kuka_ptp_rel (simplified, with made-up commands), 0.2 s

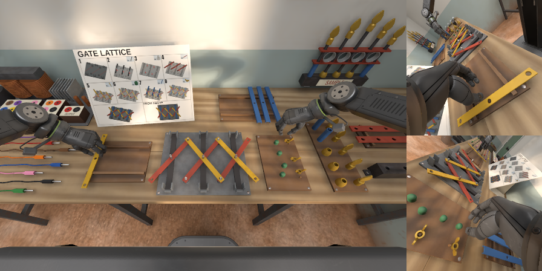R joints 85 63 -108 84 130 -53 -79, 499 -303 83, 0 0 -100, 18 98 0, 16, tips 13 25 104, 20 54 106, 5 54 105, -8 34 55, -18 33 50. L joints 82 75 -110 87 132 -61 -99, 422 379 62, 1 0 -100, -1 100 0, 22, tips 13 -22 104, 19 -57 105, 5 -57 105, -8 -34 55, -18 -33 50. Torso joints 738. Base. Head 0 55. Camera 126 0 597, 57 0 -82, 0 -100 0

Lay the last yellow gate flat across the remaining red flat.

R: PTP_REL {A1 -0.02, A2 -0.03, A3 0.00, A4 -0.06, A5 0.03, A6 -0.01, A7 -0.04}
R: GRIP(16.0)
L: PTP_REL {A1 -2.06, A2 -1.23, A3 -0.05, A4 -2.93, A5 1.53, A6 0.36, A7 -2.87}
L: GRIP(21.7)
